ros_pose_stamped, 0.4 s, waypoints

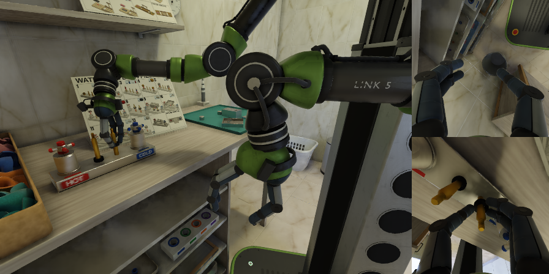R 612 19 80, -1 -1 -100, 26 -96 1, 19, tips 0 -19 145, 12 18 146, -12 17 146. L 209 221 52, 38 -1 -93, -93 0 -38, 60, tips 0 39 145, 12 -38 146, -12 -38 146. Base. Camera 193 521 314, 21 -91 -36, -98 -22 -2
right_pose: {position: {x: 0.6119, y: 0.0187, z: 0.0798}, orientation: {x: 0.991, y: 0.133, z: -0.004, w: 0.005}}
right_gripper: {position: 0.0194}
right_thumb: {thumb_x: 0.0000, thumb_y: -0.0188, thumb_z: 0.1448}
right_index: {index_x: 0.0115, index_y: 0.0180, index_z: 0.1457}
right_middle: {middle_x: -0.0115, middle_y: 0.0174, middle_z: 0.1459}
left_pose: {position: {x: 0.2093, y: 0.2210, z: 0.0521}, orientation: {x: -0.693, y: 0.695, z: -0.137, w: 0.134}}
left_gripper: {position: 0.0596}
left_thumb: {thumb_x: 0.0000, thumb_y: 0.0389, thumb_z: 0.1452}
left_index: {index_x: 0.0115, index_y: -0.0378, index_z: 0.1465}
left_middle: {middle_x: -0.0115, middle_y: -0.0378, middle_z: 0.1465}
base: {forward: 0.0000, left: 0.0000, turn_left: 0.000}

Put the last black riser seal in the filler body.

right_pose: {position: {x: 0.6119, y: 0.0187, z: 0.0678}, orientation: {x: 0.991, y: 0.133, z: 0.000, w: 0.000}}
right_gripper: {position: 0.0046}
right_thumb: {thumb_x: 0.0000, thumb_y: -0.0124, thumb_z: 0.1427}
right_index: {index_x: 0.0115, index_y: 0.0135, index_z: 0.1444}
right_middle: {middle_x: -0.0115, middle_y: 0.0118, middle_z: 0.1441}
left_pose: {position: {x: 0.2096, y: 0.2206, z: 0.0521}, orientation: {x: -0.693, y: 0.695, z: -0.136, w: 0.134}}
left_gripper: {position: 0.0605}
left_thumb: {thumb_x: 0.0000, thumb_y: 0.0393, thumb_z: 0.1451}
left_index: {index_x: 0.0115, index_y: -0.0386, index_z: 0.1464}
left_middle: {middle_x: -0.0115, middle_y: -0.0386, middle_z: 0.1464}
